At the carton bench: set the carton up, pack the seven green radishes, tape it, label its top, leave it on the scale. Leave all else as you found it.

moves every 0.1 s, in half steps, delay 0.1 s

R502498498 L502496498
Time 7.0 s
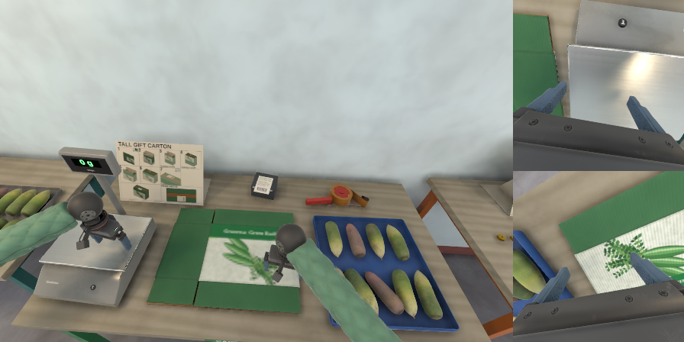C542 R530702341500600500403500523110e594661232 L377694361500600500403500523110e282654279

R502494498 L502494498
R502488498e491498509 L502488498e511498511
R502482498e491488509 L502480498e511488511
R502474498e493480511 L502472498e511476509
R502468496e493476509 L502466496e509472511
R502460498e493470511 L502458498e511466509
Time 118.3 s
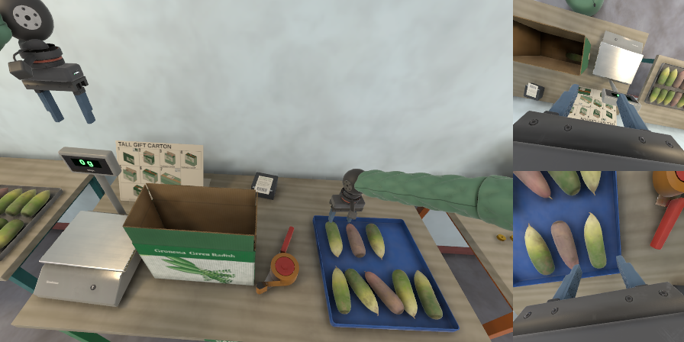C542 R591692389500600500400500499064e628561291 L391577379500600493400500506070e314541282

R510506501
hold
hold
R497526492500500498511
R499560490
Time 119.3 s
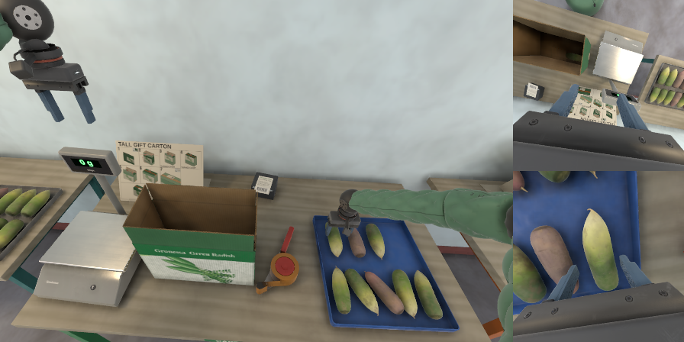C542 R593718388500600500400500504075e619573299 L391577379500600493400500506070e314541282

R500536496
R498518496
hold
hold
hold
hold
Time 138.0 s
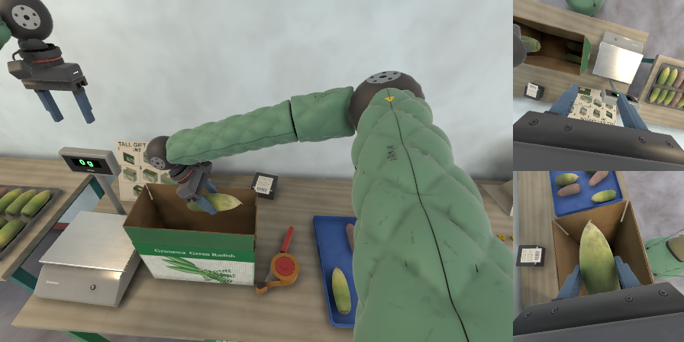C542 R474642365553584493494495400055e561545342 L391577379500600493400500506070e315541283

R510636503504500502500e460578507
R513638505506500501500e458580505
R509636511510500501500e460588501
R506624517512500501500e465592494
R506622519514500500500
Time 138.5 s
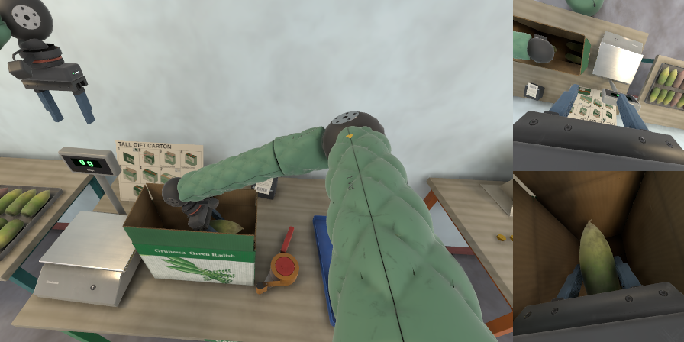C542 R475679367553585498495500400055e553564343 L391576379500600493400500506070e315541283

R506614519516500500500
R506614517514500498500
R505608511510500499500e448572490
R504592504e452562489
R504576498e460556488
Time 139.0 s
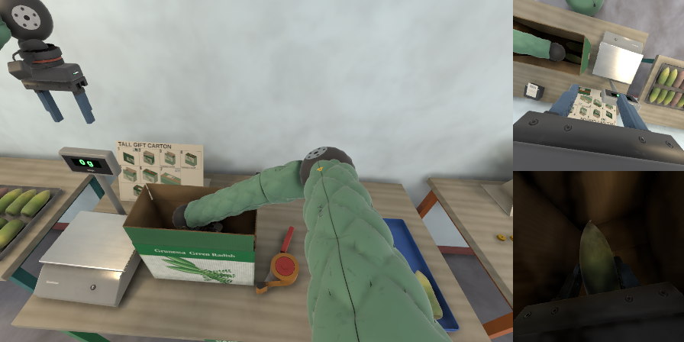C542 R476713372554584506495510401055e542587340 L391577379500600493400500506070e315540283

R504556498e467548490
R502532498e475532493
Re481520496
R502498498
hold
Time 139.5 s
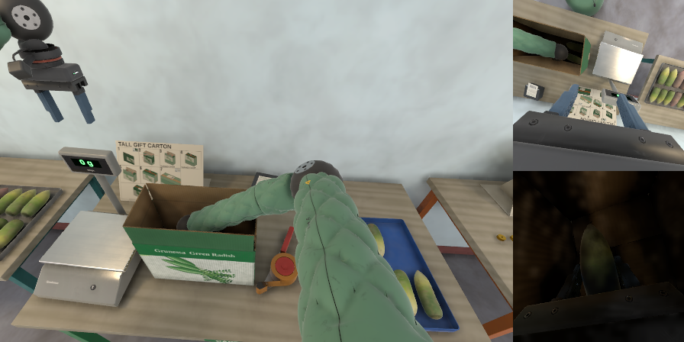C542 R476722372554584507495511401055e539592339 L391577379500600493400500506070e315541283

hold
hold
hold
R502496500
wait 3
R500498496500500500511
hold
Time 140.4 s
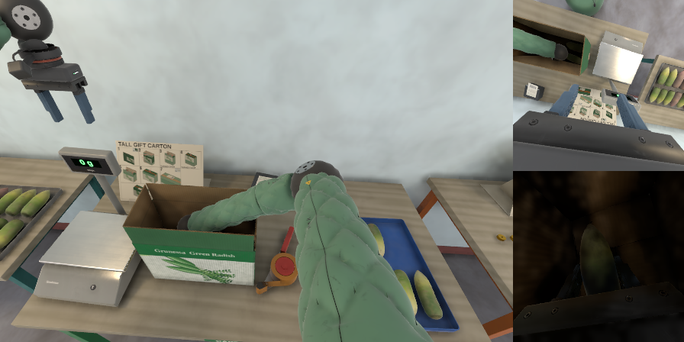C542 R477722372554584506495511401055e539592339 L391577379500600493400500506070e315541283

R500496498
hold
R500488498
R500458498
R500424498e509462511
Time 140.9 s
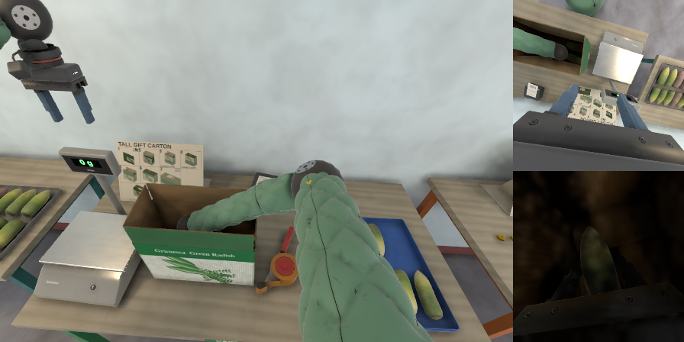C542 R477720372554584506495511401066e539592339 L391577379500600493400500506070e315541283

R499392492498500500500e522444514
R498372486494500501500e528436513
R499366478488500501500e529436511
R499366472484500500500e529440507
R497360472484502500500e525444505
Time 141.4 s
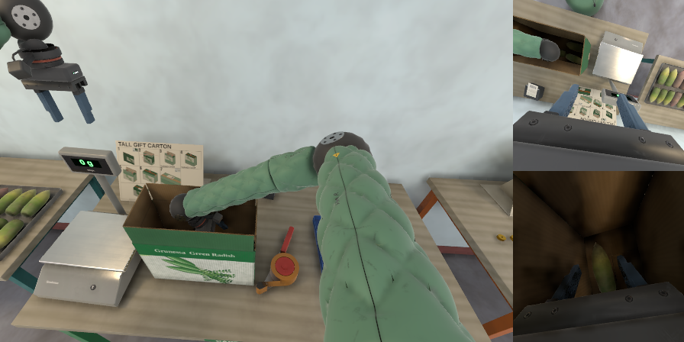C542 R476686368553585501496503400066e552571342 L391577379500600493400500506070e314540283

R493362477486502500500e515440506
R492362483490500499500
R491362489494500499500
R495358493496502498500e508438503
R509364491498506498500e518438498
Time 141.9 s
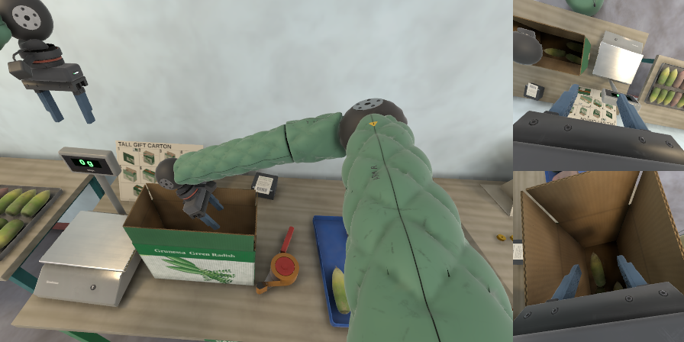C542 R475649365552585494495496400066e560553342 L391577379500600493400500506070e315541283

R543378489500512498500
R581400487500518498500
R613444481500524500500e578444465
R630474479500530500500e587456456
R635496480500532498500e596492447
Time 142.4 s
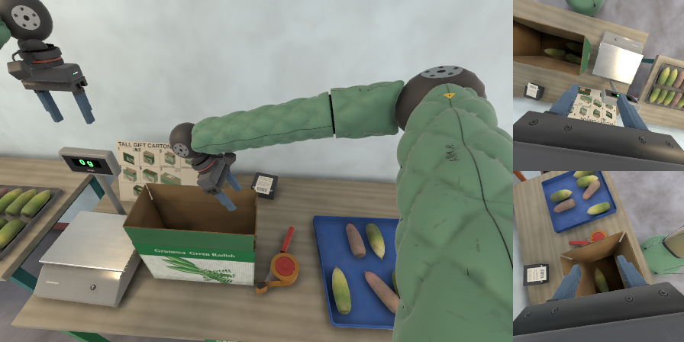C542 R497628361551585485477496403066e583537332 L391576379500600493400500506070e314540283

R632516479500534498500e594518443
R625528482500538498500
R615542481500538498500e574538445 Le514504513
R612560479500542498500
R606570480502546498500
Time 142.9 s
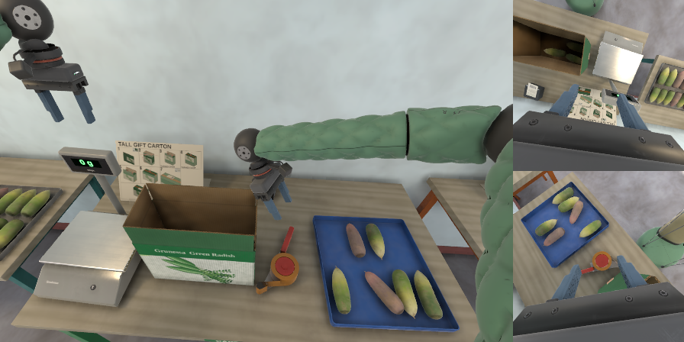C542 R531638356543584468445496417066e609545313 L391577379500600493400500506070e314541283

R602582480502548498500
R593586483502546498500
R587592484502548498500
R585594484502548500500e518532478
R583594486502548500500e514524482
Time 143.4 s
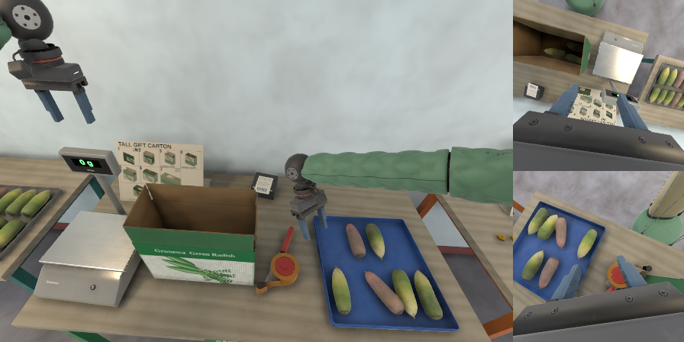C542 R557664352525584452413498450066e622553300 L391577379500600493400500506070e314541283

R583594486504548498500
R579592487502546498500
R577586487502544500500
R567576490502538500500
R559566491504534498500e491524507
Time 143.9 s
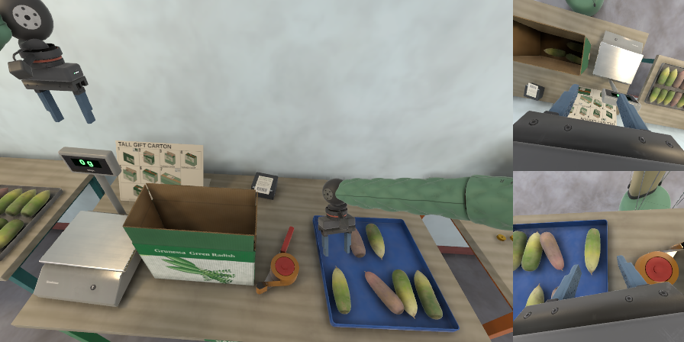C542 R579689349505584446400499490066e626561293 L391577379500600493400500506070e314542283

R543550493504526498500
R534536494502520500500
R517520494
hold
hold
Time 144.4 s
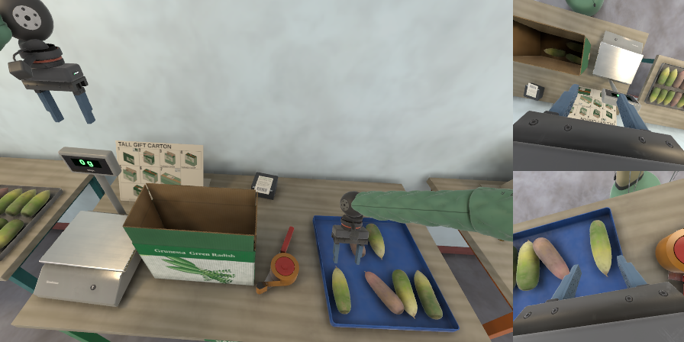C542 R587698348497585447400500506066e626563292 L391577379500600493400500506070e314541282

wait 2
R500496498
R498496498
hold
R498496496
hold
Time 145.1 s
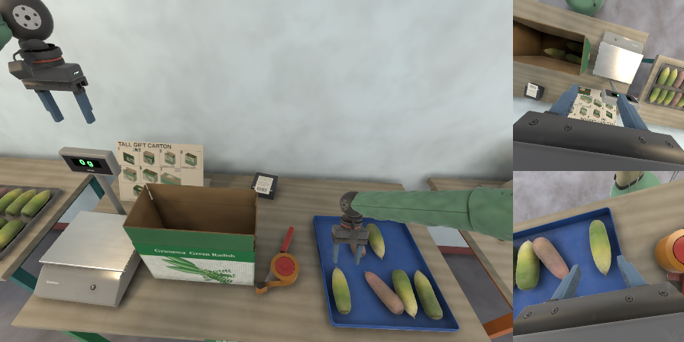C542 R586698348497585447400500505066e626563292 L391577379500600493400500506070e314541283

R500496496500502500500
hold
R497512488
R493540475
R493562460
R493570457500502500500
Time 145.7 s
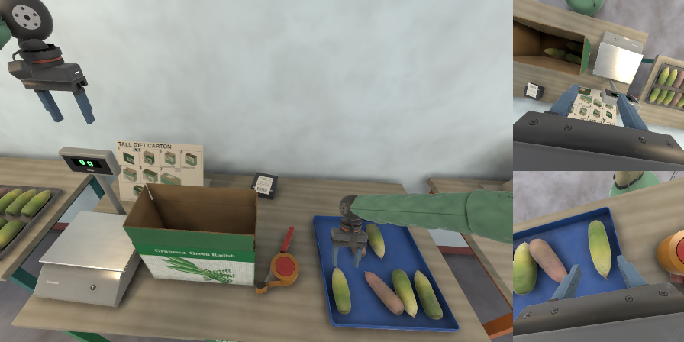C542 R586704345497585447400500506066e625566293 L391577379500600493400500506070e314541283

R493566457e473536525
R495558460
R496548466
R497536472
R498520482
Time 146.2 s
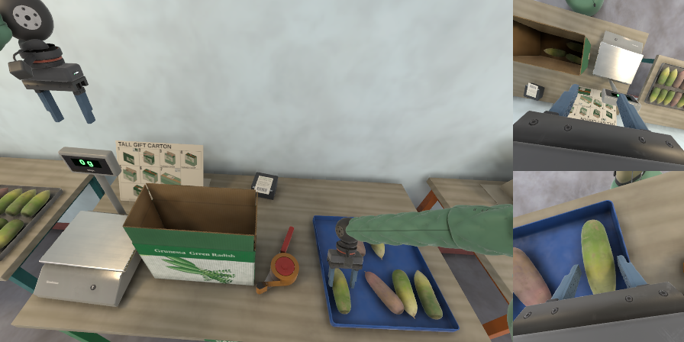C542 R584721335496585447400500507066e622573295 L391577379500600493400500506070e314541283

R499506492
hold
hold
R500496498502500500497
hold
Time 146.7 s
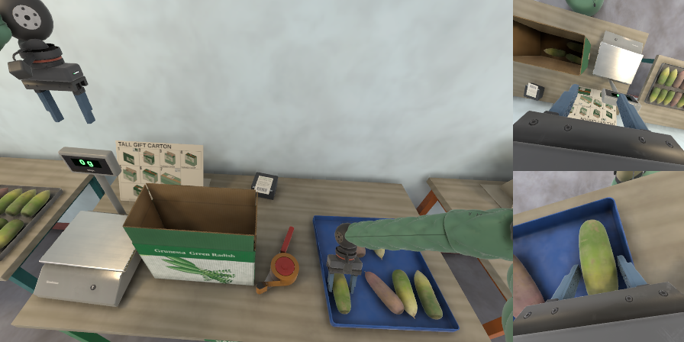C542 R584723334496585448400500507065e622574295 L391577379500600493400500506070e314541283

R498496496500500500497
R498496496500500500497
R500496498500500498497
R500496498500500498497
R498496498500500500497
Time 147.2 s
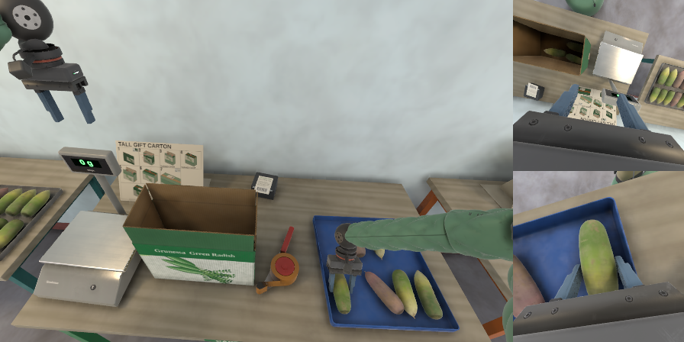C542 R584723333497585447400500507057e622574295 L391577379500600493400500506070e314541283

R500496498500500500497
R500496498500500500497
hold
hold
R498476496
R498444496
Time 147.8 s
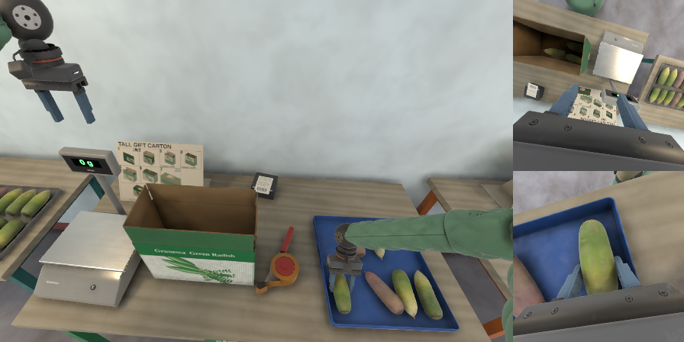C542 R584722333496585447400500507055e623573295 L391577379500600493400500506070e314541283

R494408499500498500500e520460486
R484378502500492500500e524450481
R466370506500480500500e517454488
R447372510498470500500
R431380516498460500500
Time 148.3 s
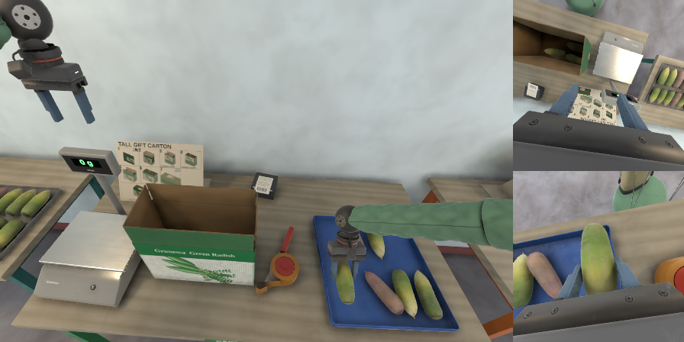C542 R578693335503585448400500494055e630560287 L391576379500600493400500506070e314541282

R422384519496454500500
R418390520496454500500
R416390522498452502500e466480550
R420390519498454502500e460478555
R418388520498454500500e458474557
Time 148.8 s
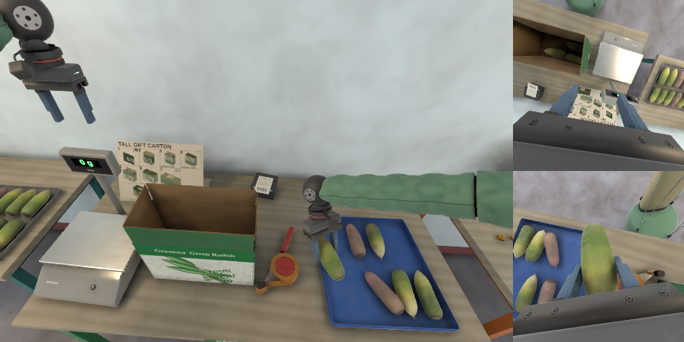C542 R556663341525585453413499452055e626553294 L391577379500600493400500506070e314541283

R417392518498454500500
R414394522498454500500
R410400524498454500500
R400406526498454500500e425472579
R392418527498454500500e411470585
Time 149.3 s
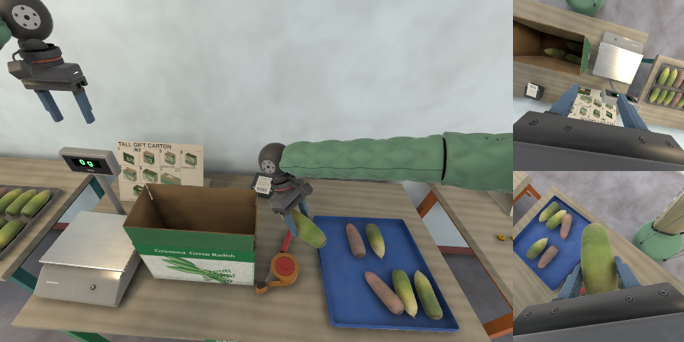C542 R532636348542584467442497419055e614546309 L391577379500600493400500506070e314541283

R385430529498458500500e403472586
R377446530498460502500e389478587
R373464531498464502500e381486584
R369480531498466500500e365472584
R369494531500470500500e354470579
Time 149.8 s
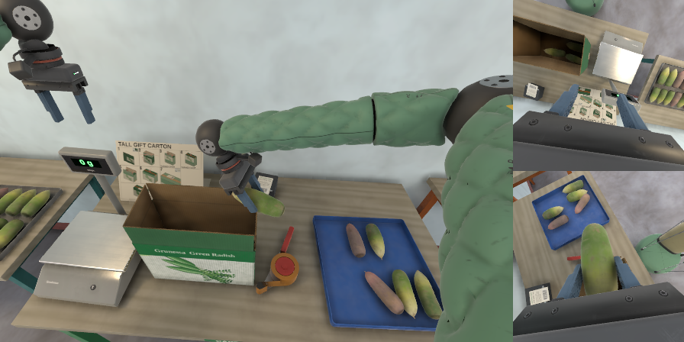C542 R499625357551584483475495403055e586538330 L391577379500600493400500506070e314541283

R375520531500472500500e359496569
R392558525500476500500e371532555
R425594517500482502500e396556540
R463618510500490502500e427570527 Le513508511
R494632503500496502500e448576516
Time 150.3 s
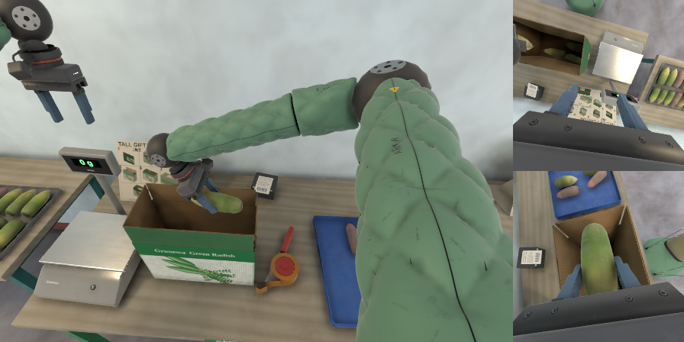C542 R474643364553584492494495400055e559544342 L391577379500600493400500506070e315541283

R507640495
R511636487496500500500
R510634479490500501500e464592500
R507636471486500502500e456590499
R504630465482502500500e455592495
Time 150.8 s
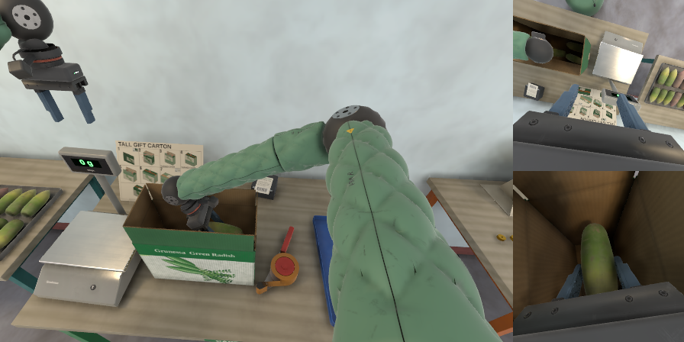C542 R475677362553584488495489401055e552561343 L391576379500600493400500506070e315541283

R502628462480500500500e453600491
R502618468482500502500e456594487
R499608476488500501500e458592483
R501594488e461586480
R499576494e462568484
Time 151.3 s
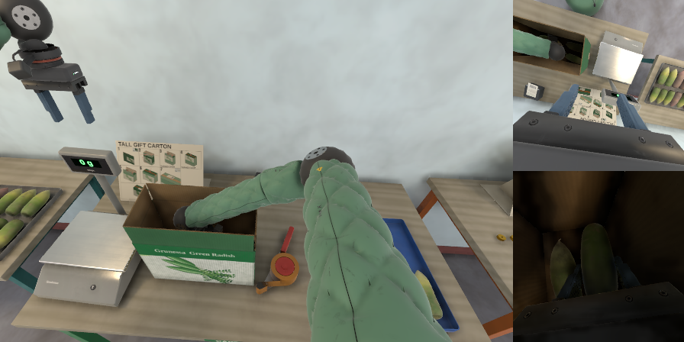C542 R475710355552582475495474404055e544584341 L391577379500600493400500506070e315540283

R502556498e466550488
R500534498e471534491
R500510500e477518497
hold
hold
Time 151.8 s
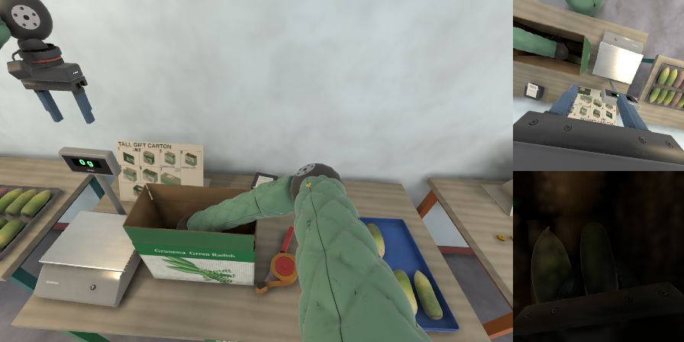C542 R476721354552582475495474403055e539593338 L391577379500600493400500506070e315540283

R502498498500500500511
hold
hold
hold
hold
R500478498
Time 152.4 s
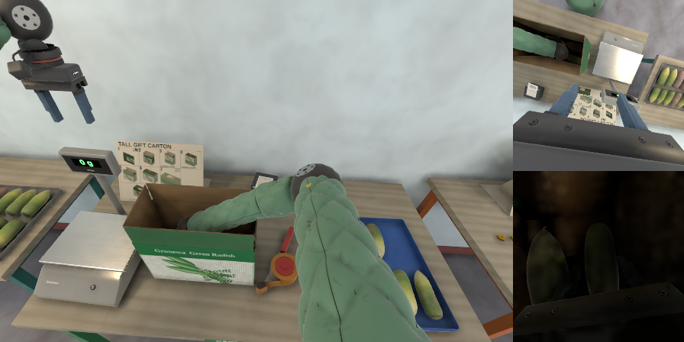C542 R476722354552582475495474404066e539594338 L391577379500600493400500506070e315540283

R500448498
R500414502502500500500e516456512
R500384504504500500500e520436518
R500372514510500499500e526430515
R499370526518500498500e522428514
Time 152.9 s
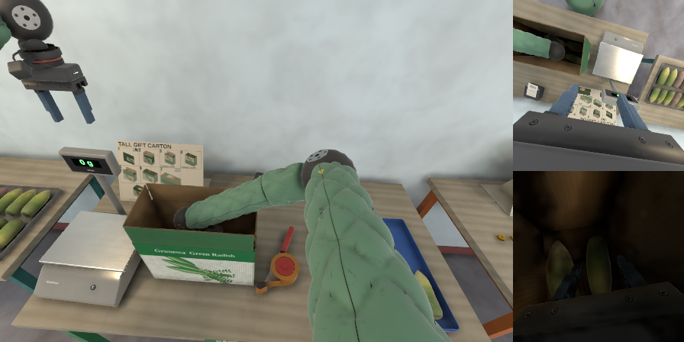C542 R476705355552582477495476403066e546583340 L391577379500600493400500506070e315540283

R500368532520502498500e518426512
R498364532518500498500e515424510
R497366523514500498500e515432506
R494364515510500499500e511434505
R493364509506502499500e510434503
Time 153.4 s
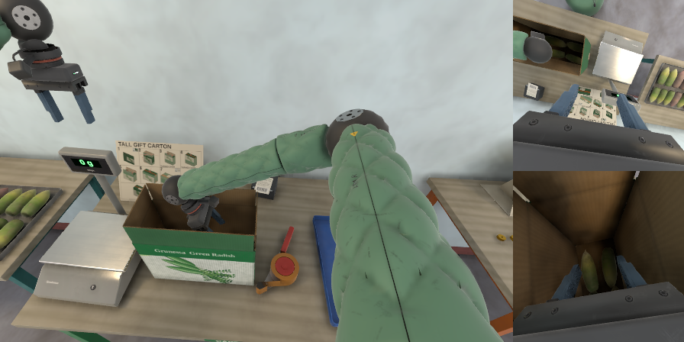C542 R475666364552585492495493400066e556557343 L391577379500600493400500506070e315540283

R496364502e508438501
R516370502502504500500e526442495
R547384505504508500500e550448482 Le514506513
R586412508504516502500e581464468
R612450509504520504500e594486459
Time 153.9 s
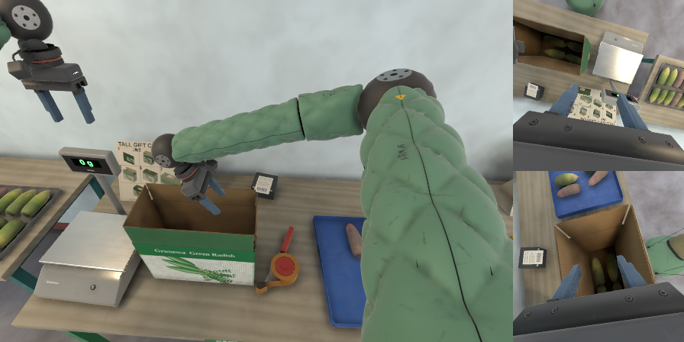C542 R479635365552585493492497400066e566542340 L391577379500600493400500506070e315540283

R630480513506522503500e601498450
R635496515506522503500e596504447
R630510513507524505500e586512446
R626516514509528505500e584514442
R624528510511530505500e578522441
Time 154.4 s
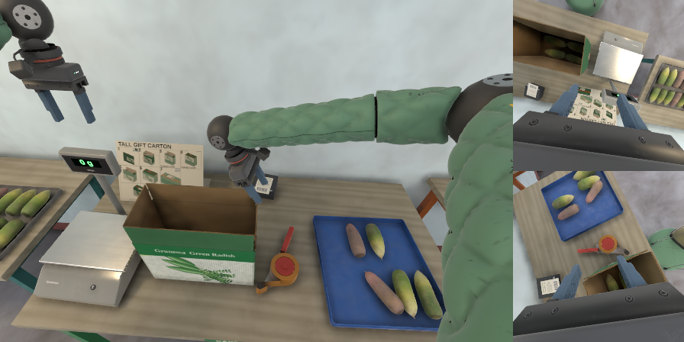C542 R513629369546588488472501404066e596539323 L391576379499600493400500506070e315540283

R624534512511534505500e572524441
R622542512511536507500e560520445
R618550511513536507500
R618558511513538507500
R614558513513540509500
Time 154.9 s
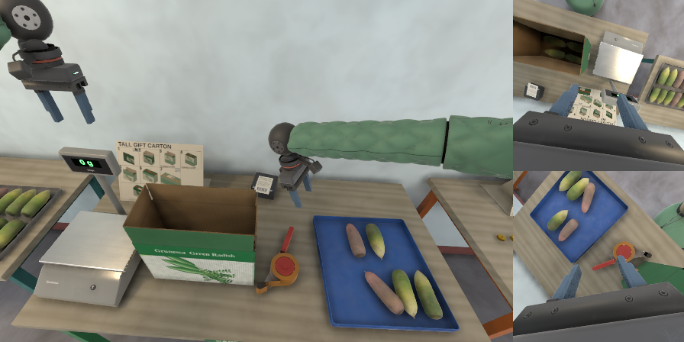C542 R547641373536592484443508418066e618545304 L391577379500600493400500506070e314541282

R610560513515540508500e530520462
R610562511515540506500e524518467
R608560512513540507500e517516476
R610562511513540509500e514516480
R612562515515540508500
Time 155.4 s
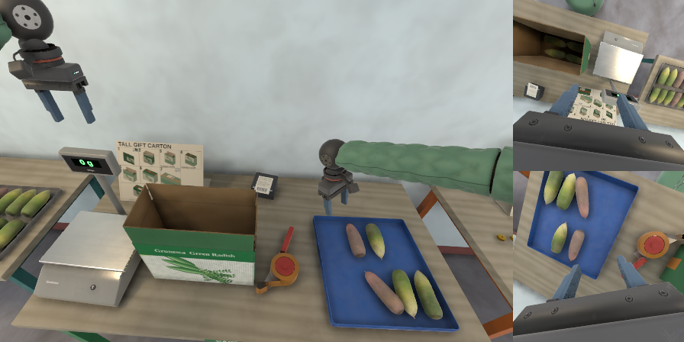C542 R578658377522596484416511447066e630550290 L391577379500600493400500506070e314541282

R610560513515540508500
R610560513515540508500
R614562513515540508500
R610562513513540507500e489520513
R606558514513538507500e484520522
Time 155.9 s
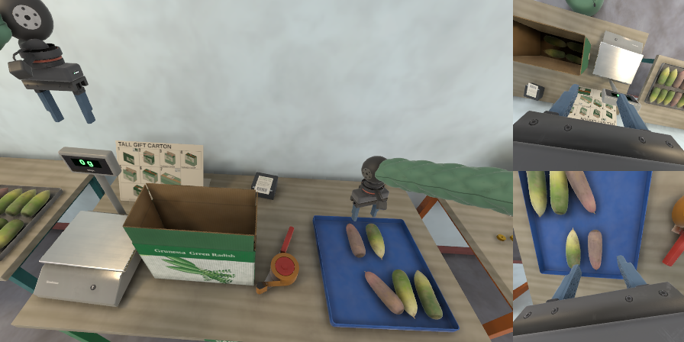C542 R609676381509599490402507484066e634554282 L391577379500600493400500506070e314541282

R592550514513534507500
R584544510511530507500
R565534509509524505500
R555528506508520503500
R532516502506512501500
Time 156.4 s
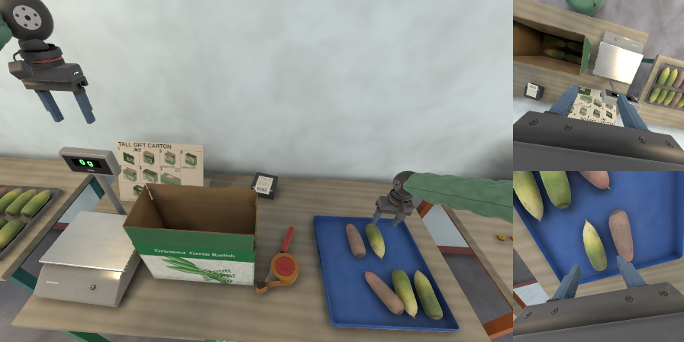C542 R634691385501600498401501515066e633558283 L391577379500600493400500506070e314541282

R514504500
hold
hold
R496494496
hold
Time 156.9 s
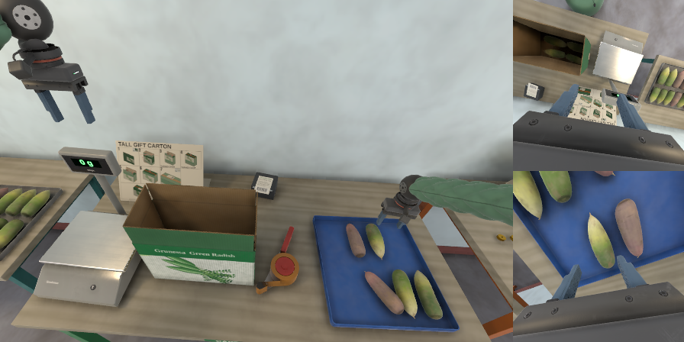C542 R639694386500600501402500520066e633560283 L391577379500600493400500506070e314541282

R498502496500500500509
R496530496500492500500
R492560497500486500500e458542555
R490580497500484500500
R492582501500484500500
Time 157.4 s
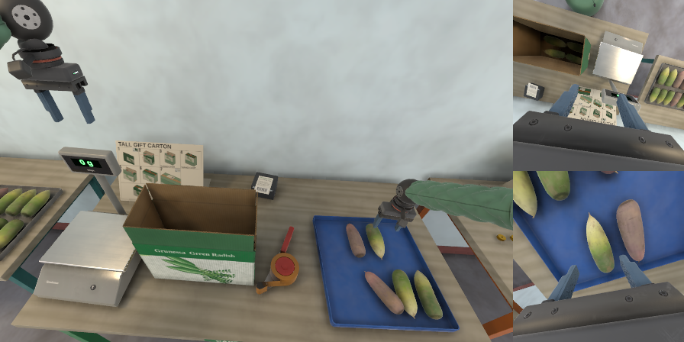C542 R638701385500600500401500515075e630563287 L391576379500600493400500506070e314541282

R496576496500490498500
R498564496
R500548496
R497536494
R498514496
